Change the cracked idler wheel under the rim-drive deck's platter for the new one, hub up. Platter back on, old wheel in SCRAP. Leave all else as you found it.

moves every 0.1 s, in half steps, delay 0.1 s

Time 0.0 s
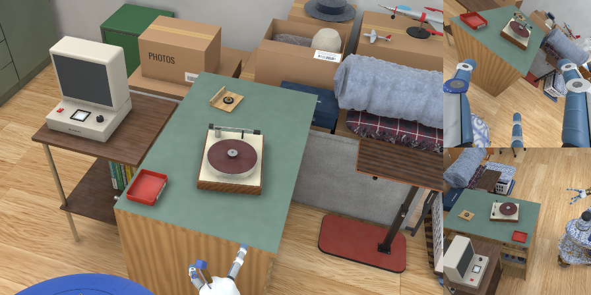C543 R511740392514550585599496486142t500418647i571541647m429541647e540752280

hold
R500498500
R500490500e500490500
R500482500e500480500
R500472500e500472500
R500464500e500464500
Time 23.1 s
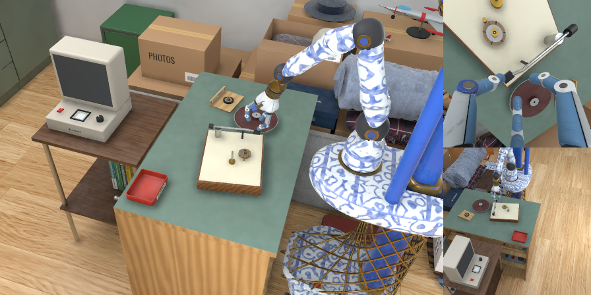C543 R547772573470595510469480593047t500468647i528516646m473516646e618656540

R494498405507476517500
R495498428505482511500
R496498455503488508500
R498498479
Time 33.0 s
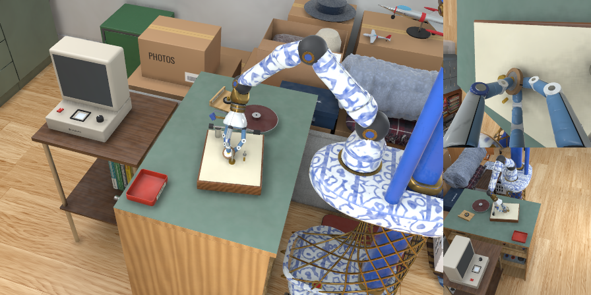C543 R522790556486586451544550575014t500484647i513508647m489507647e582680557

Rt500499500i496497500m505496499
Ri496497500m504497500
Ri495497500m500499500
Ri495497500m499500500
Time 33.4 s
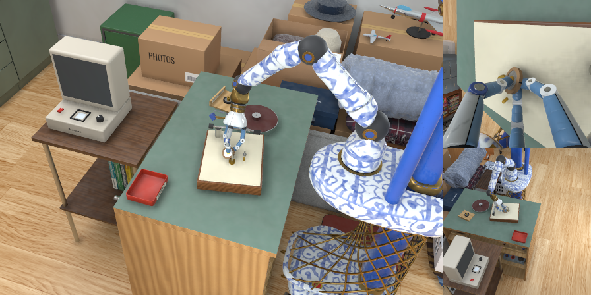C543 R522791556486586451544550575008t500482647i509505647m493504647e582680558

Rt500502499i498499499m502499499
Rt500507497i493496495m509495495
Rt500512495i488493491m515491491
Rt500514494i484491489m518490488
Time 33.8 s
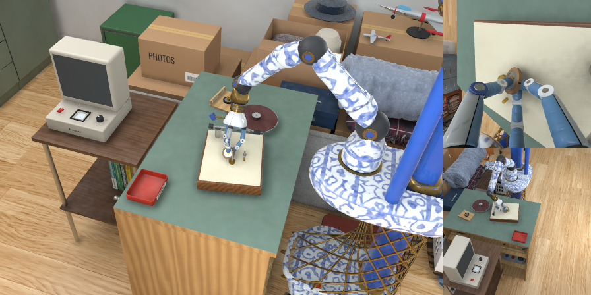C543 R522791556486586451544550575005t500483646i507504646m494504647e582680558

R500492500t500509496i489494493m513493492
R500480500t500504498i494497496m507496496
R502468499
R502460499
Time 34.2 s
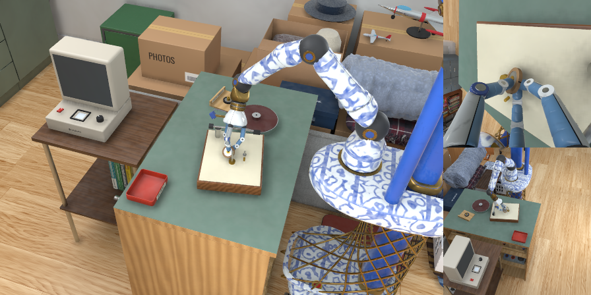C543 R522788556486586451544550575003t500485646i507504646m495503646e583679557

R500450500
R500440500
R500444500
R502456499
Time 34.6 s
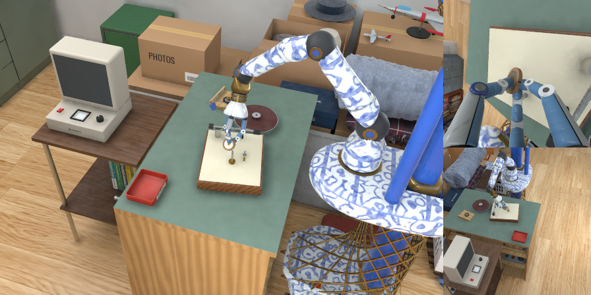C543 R522777556486586451544550575004t500485646i507504646m495503646e587675555

R500474500
R500488500
hold
hold
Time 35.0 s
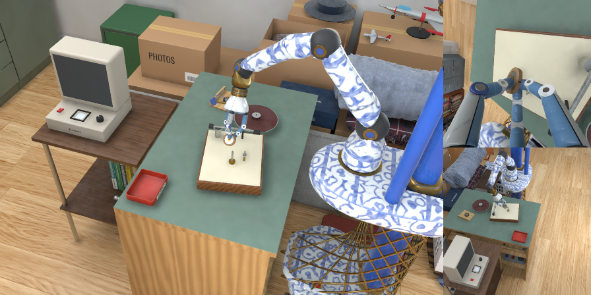C543 R522772556486586451544550575004t500485646i507504646m495503646e590672553

R486500493498506501500
R470500484496516501500
R453500474496526501500
R442500467494534499500
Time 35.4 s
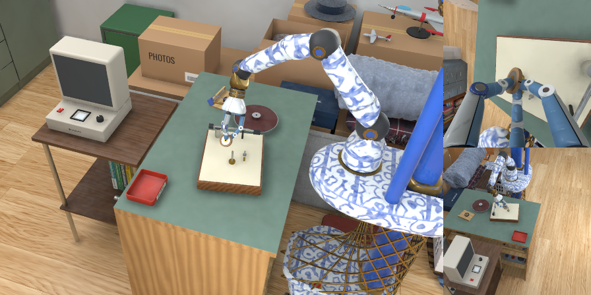C543 R517773553482585451549551571004t500485646i507504646m495503646e589673553

R434500463493538500500
R432500464493540500500
R434500463494540502500
R433500461494540502500
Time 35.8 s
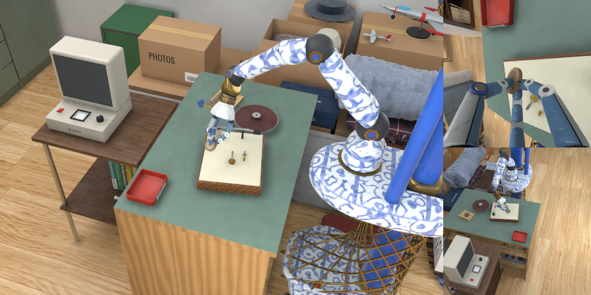C543 R504773546471583453566553553004t500485646i507504646m495503646e585675550

R431500462494540502500
R431500462493540500500
R433498461493540500500
R432500459494540502500
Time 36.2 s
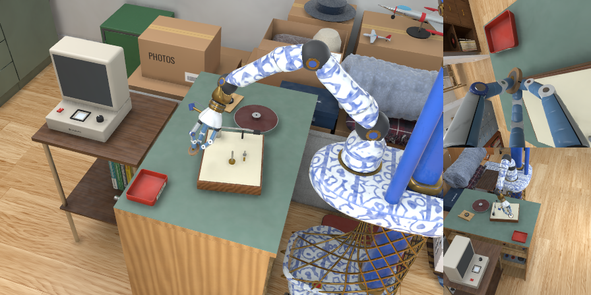C543 R489773539459582460578554530004t500485646i507504646m495503646e581677544

R430500460494540502500
R430500460494540502500
R433504461494540502500
R435508462494540502500
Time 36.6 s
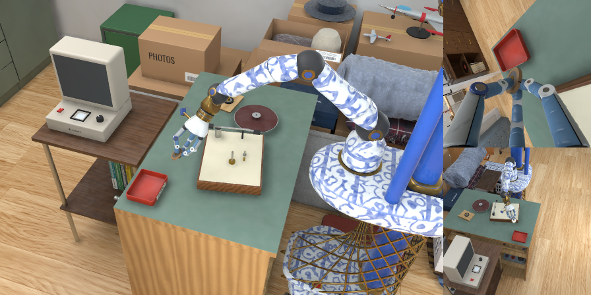C543 R474773531449580469583555505004t500485646i507504646m495503646e576681536

R435514462493540500500
R434522463494536502500
R430536460497522502500
R425548461
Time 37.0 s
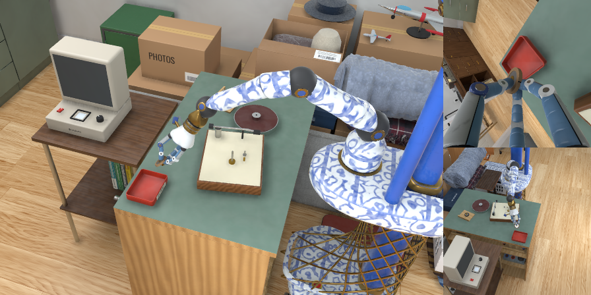C543 R461777524443579480582554481004t500485646i507504646m495503646e570690526

R428560462
R435564464
R450554473
R466538482
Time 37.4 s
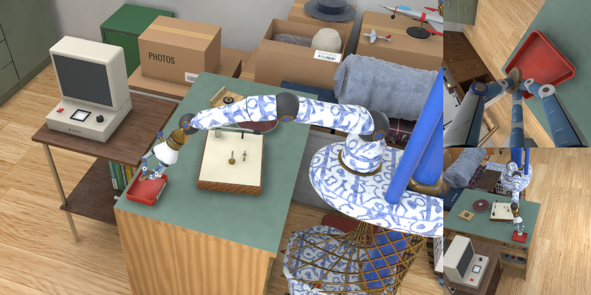C543 R447790516443580480582554480004t500485646i507504646m495503646e560710521

R483518492
R493506497
hold
hold
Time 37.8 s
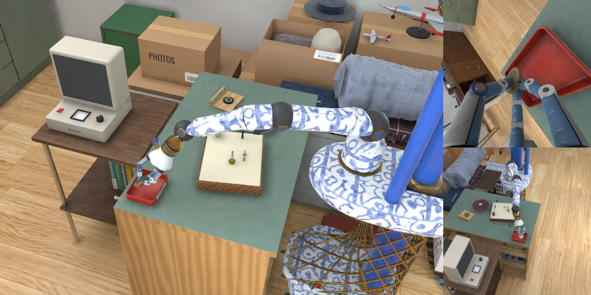C543 R443793515442579480581555479004t500485646i507504646m495503646e558720521

R507516503
R511530505
R508534504
R506528501
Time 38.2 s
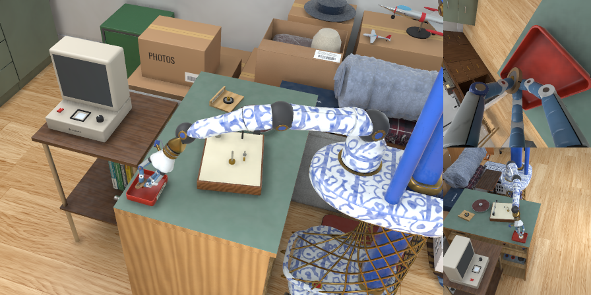C543 R444797515442579480581555479004t500485646i507504646m495503646e558720521

R504522502
R501518502
R500510500
hold
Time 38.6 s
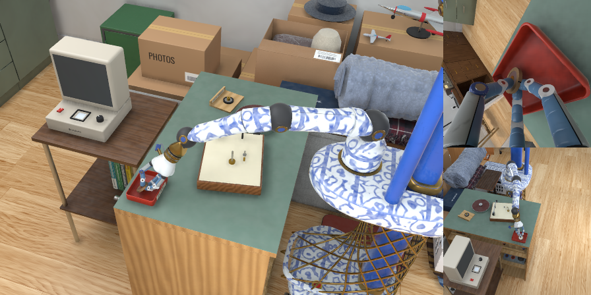C543 R445802516442579480581555480004t500485646i507504646m495503646e557722522

hold
hold
Rt500503499i495497497m505497497
Rt500501500i498499499m502499499
Rt500499500i501500500m499500500
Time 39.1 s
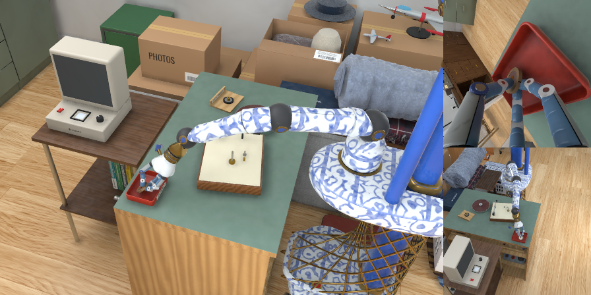C543 R445802515442579480581555480004t500484646i507504646m495503646e557722522

Rt500499500i501501500m499501500
Rt500498500i502501500m498501500
Rt500498500i502501500m498501500
Rt500494500i506504500m493504500
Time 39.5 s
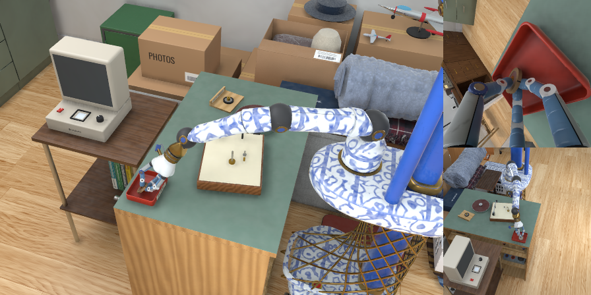C543 R445802515442579480581555480007t500483646i509505646m493505647e557722522

Rt500493500i510506500m488506500
Rt500495500
Rt500499500
R501498502t500502500
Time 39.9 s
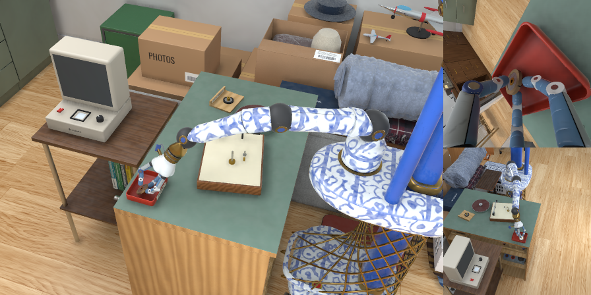C543 R445802515442579480581555480027t500476646i518510646m482510647e557722522

R511486505
R520472508
R531460510
R538452513
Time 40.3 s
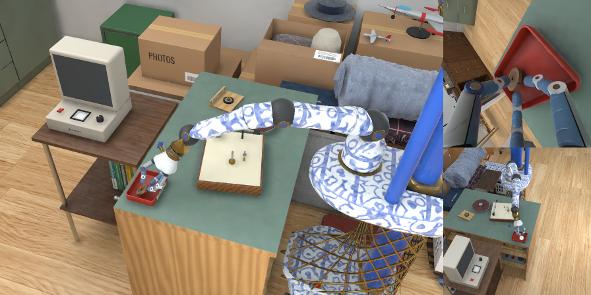C543 R448798516441579480581555480028t500478646i519511646m481511647e558717522

R548436518
R558422521
R565416528
R567420535501500497500
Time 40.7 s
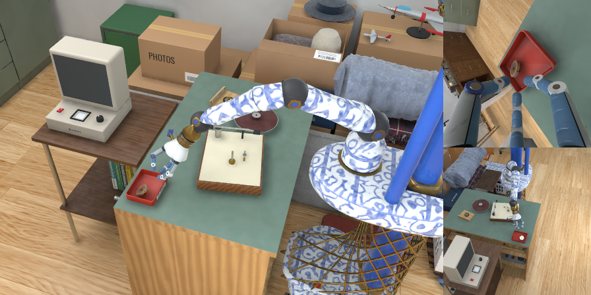C543 R458784520441578481580556480028t500478646i519511646m481511647e565699523

R564432548507496496500
R561448558513488494500
R554464570519482492500
R551478579523478492500
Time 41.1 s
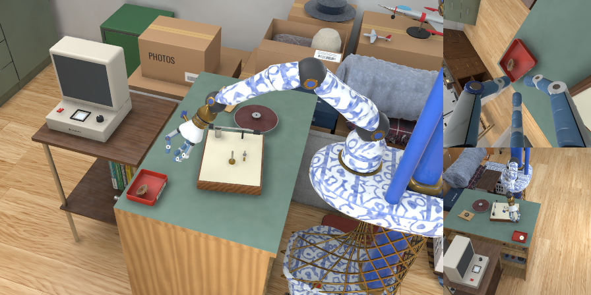C543 R471771530443580482582555487028t500478646i519511646m481511647e576682527

R549488587528476491500
R548494593528474491500
R545496595528474491500
R545498595528474491500
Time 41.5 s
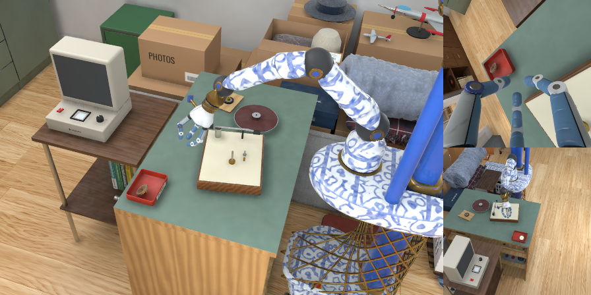C543 R482769548450586488585551512028t500478646i519511646m481511647e581676532

R547498594528474491500
R547498594529476493500
R547496594529476493500
R545496592528476491500
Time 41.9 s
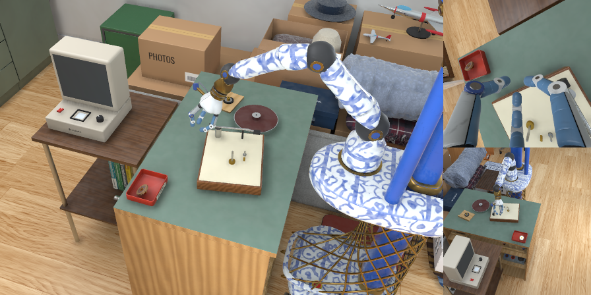C543 R490769565456589496584543534028t500478646i519511646m481511647e584674537

R547498591528474491500
R545498592529474493500
R545496592527476494500
R547496591526476492500
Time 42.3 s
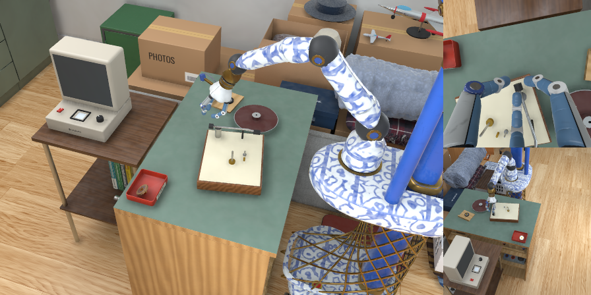C543 R501768587461592507576528559028t500478646i519511646m481511647e587672543

R547498591528476491500
R545498592529476493500
R545500592529476493500
R547504591527476494500
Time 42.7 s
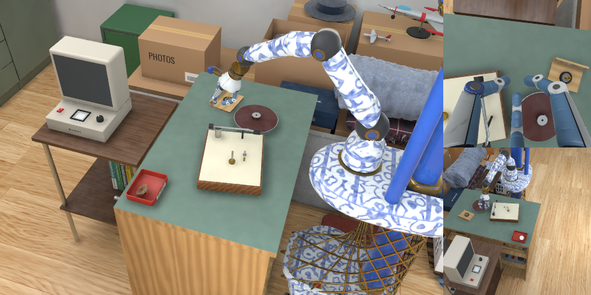C543 R511768606463591518565511575028t500478646i519511646m481511647e589671548

R546512590527476494500
R545520588527476494500
R545532588526476492500
R544544586526478492500
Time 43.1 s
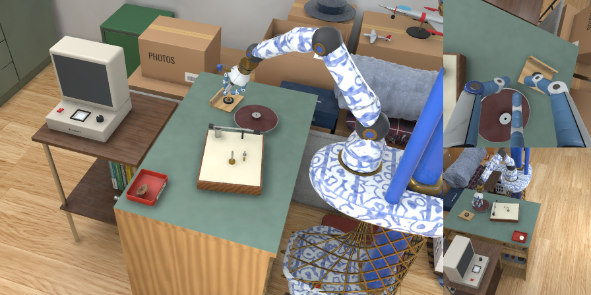C543 R521771625463589529550493586028t500478646i519511646m481511647e592671556

R542550580524478493500
R538550571521480495500
R528538556518486498500
R520526537512492499500
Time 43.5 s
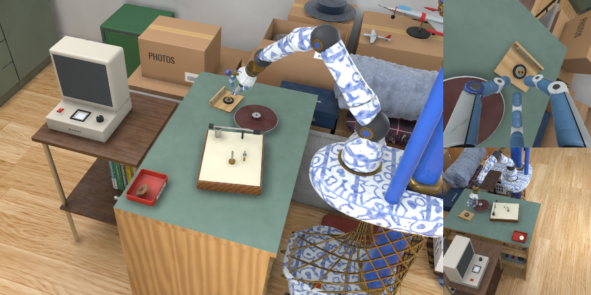C543 R529781641463585537536477590028t500478646i519511646m481511647e594676568

R510512518506496498500
hold
hold
hold
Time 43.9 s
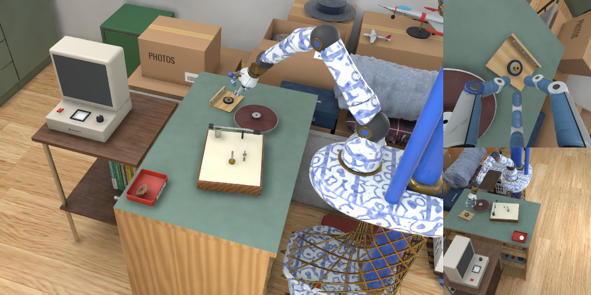C543 R531783645462584539533473590028t500478646i519511646m481511647e595678572

R496504505496500498500t500499500i501501500m499501500
R491508508492500491500
R486512515485500486500
R481516518479500480500
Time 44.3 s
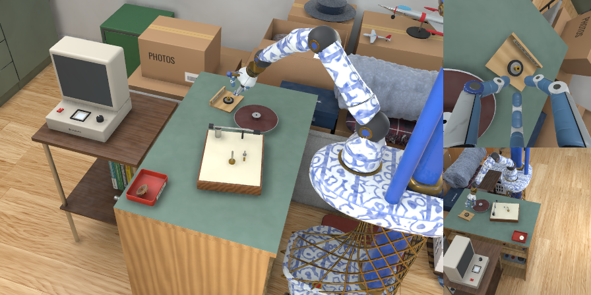C543 R530784646466587536532475591030t500477646i520512646m480512647e593679573

R477518523477500477500
R475520524476500475500
R477522523477500477500
R481522522477500477500
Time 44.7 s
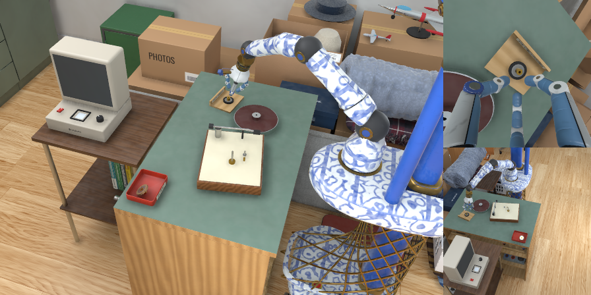C543 R526789650481596520529486595031t500477646i520512646m480512647e584692578

R483522518480500482500
R487524513485500486500
R491532508493500493500
R491538508
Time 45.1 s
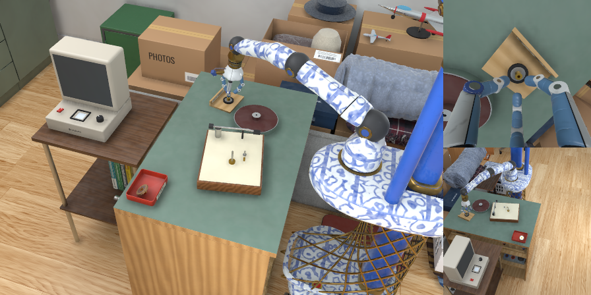C543 R523794653493600507528495596031t500477646i520512646m480512647e580714587

R493538507
R496532505
R498518501
hold
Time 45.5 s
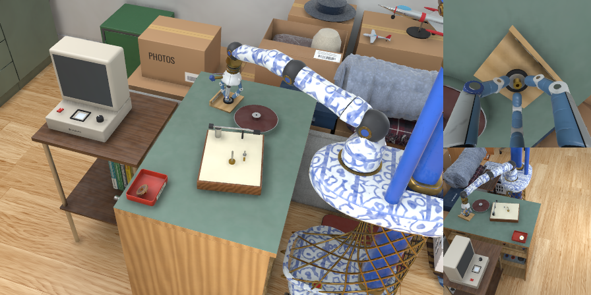C543 R522801654494600507528495596031t500477646i520512646m480512647e579723590

hold
hold
R498502501t500504500i496498500m505497499
R499504503m505497499
R499504503t500504500i496498500m504497500
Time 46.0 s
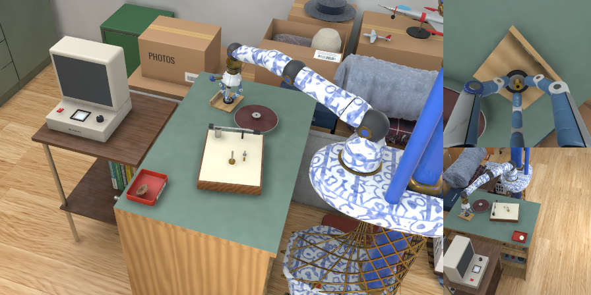C543 R522801654493600507528495596029t500478646i520512646m481511647e579723590

Rt500504500i496497500m503498500
Rt500504500i496497500m504498500
Rt500504500i496497500m504498500
Rt500504500i496498500m504498500
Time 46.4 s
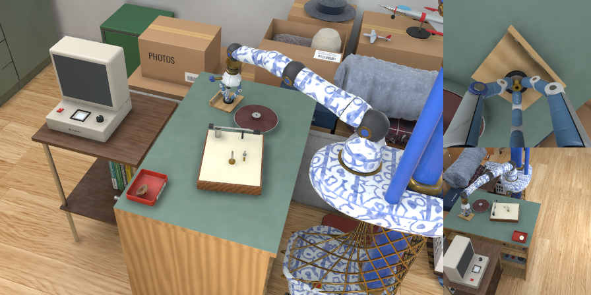C543 R522802655493600507528495596017t500483646i515508647m486508646e579725590

Rt500504500i496498500m504498500
Rt500501500i497498499m503498499
Rt500506497i491495495m509495495
Rt500510494i485491491m515492491
R500496500t500512493i484491489m516491489
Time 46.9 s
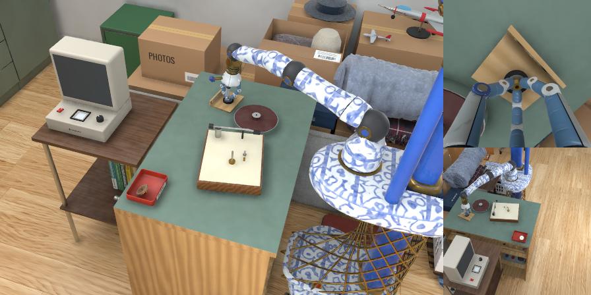C543 R522802655493600507528495596011t500486646i512507647m488507647e579724590

R502480499m515491490
R505456497t500507497i490494494m510494495
R506428494
R508406490t500508496
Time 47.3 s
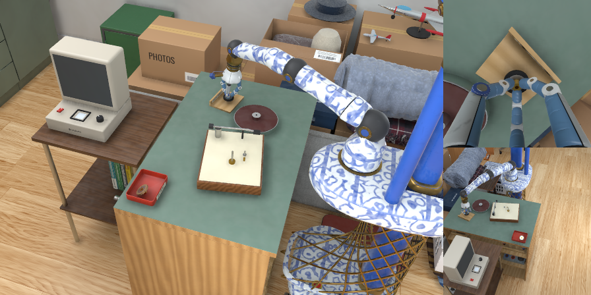C543 R522796654493599507528495596010t500486646i511506646m489506646e579721589

R510398476m511494493
R513402458499498498500
R514418435499488498500t500510495i488493493m513493492
R517440414499476498500t500511494i486492492m514492492
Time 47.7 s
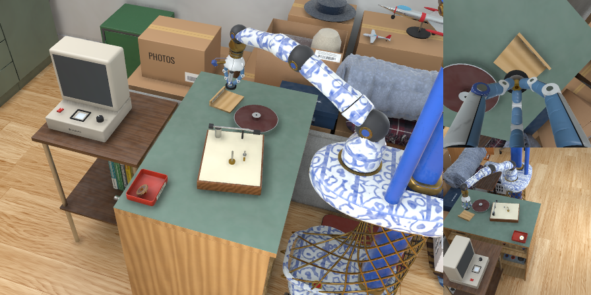C543 R524776648493599507526495596010t500486646i511506646m489506646e581704584

R516464398499472498500t500512494i486491491m514492491
R515484391499472498500
R514496389499472498500
R514500389499472498500
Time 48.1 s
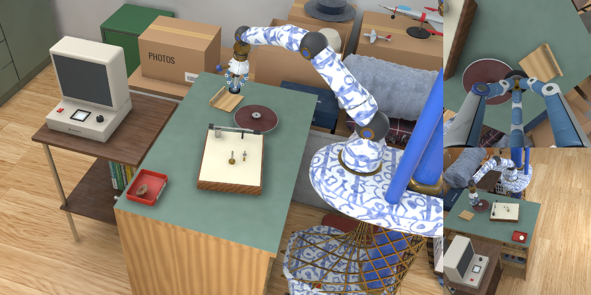C543 R527770627492599506507495600010t500486646i511506646m489506646e586683570

R514500389499472498500
R513500387497474499500
R513500387497474499500
R514500389499474498500
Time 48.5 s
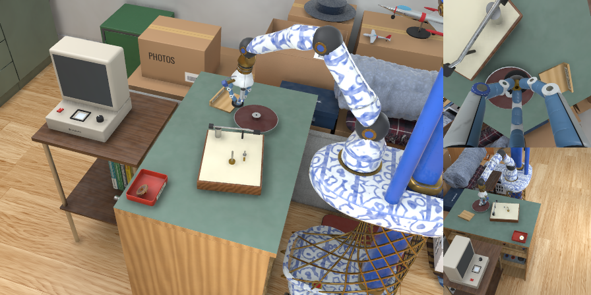C543 R530770604490599504488495599010t500486646i511506646m489506646e593672557

R514500389499472498500
R514500389499472498500
R515498391499474498500
R513500390499474498500
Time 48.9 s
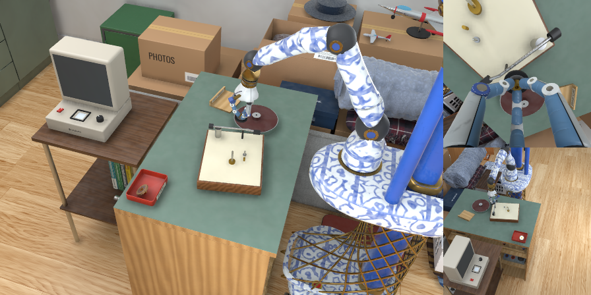C543 R533770581490599503468494595010t500486646i511506646m489506646e599664547

R513502390499474498500
R513510395497474499500t500510495i488492493m511493493
R510536418497480499500t500509496i490493494m510494495
R506564448499488498500t500510495i488492493m512493493
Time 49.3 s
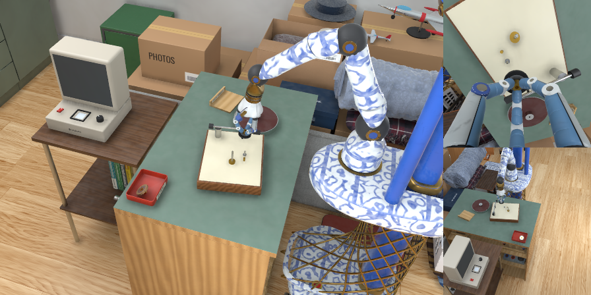C543 R535771558490599500452495587010t500486646i511506646m489506646e605660540

R502566474499494498500t500511494i487491492m513492492
R502548492t500512493i486491491m514492491
R503522501t500512494
Rt500510495i489492493m512493493
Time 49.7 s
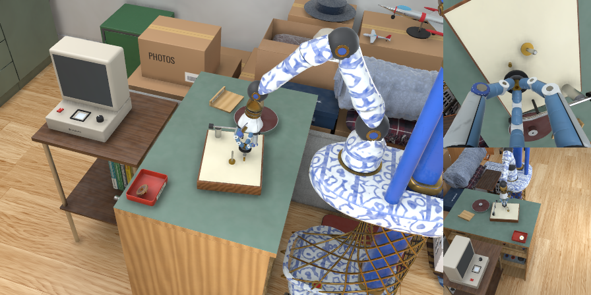C543 R536783554491600500448496585010t500486646i511506646m489506646e599663539

R500500500t500508496i491493494m509494495
Ri491493495
hold
R500502500
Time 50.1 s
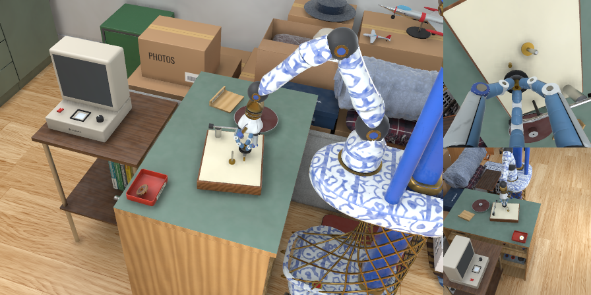C543 R536783554491600500448495585010t500486646i512506646m489506646e599664540

R501506502
R501510502
R500512500
R500510500
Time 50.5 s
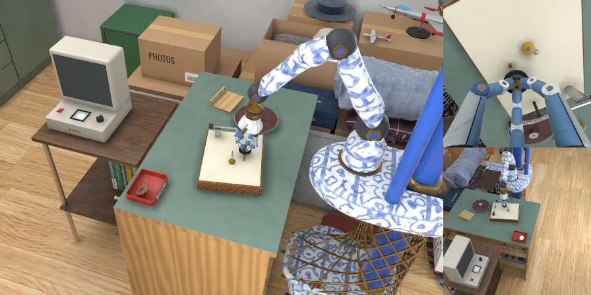C543 R536785554491600500448496585010t500486646i512506646m489506646e598664540

R500510500
R500510500
R500510500
R500510500
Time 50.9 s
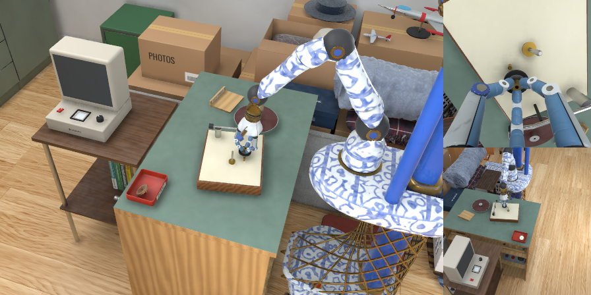C543 R536787554491600500448496585010t500486646i512506646m489506646e596665540

R500510500
R500510500
R500510500
R500510500
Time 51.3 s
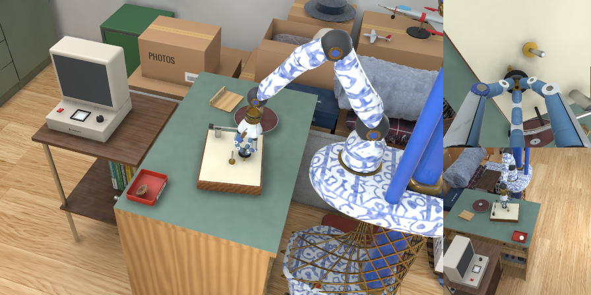C543 R536790554491600500448496586010t500486646i512506646m489506646e595666541

R500510500
hold
R500498500t500510495i488493493m510494494
Ri487492492m511493494
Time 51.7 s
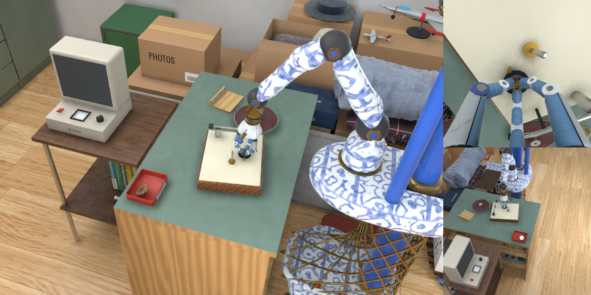C543 R536790554490600499448495586010t500486645i512506646m489506646e594666541

R500500500
hold
Ri488492493
hold
Rt500507497i491494495m508495496
Rt500502499i497498499m502499499
Rt500499500i501500500m499500500
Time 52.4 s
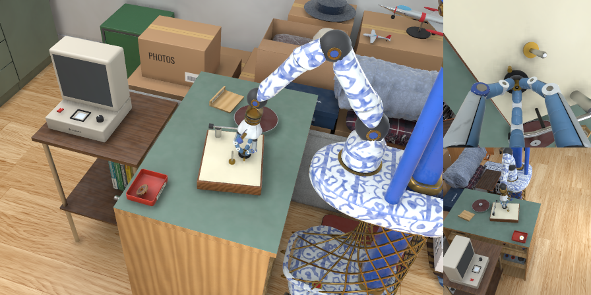C543 R536790554491600500448496585010t500486646i511506646m489506646e594666541

Rt500499500i501501500m499501500
Rt500498500i501501500m498501500
Rt500498500i502501500m498501500
Rt500494500i506504500m494503500
R500500500m494503500
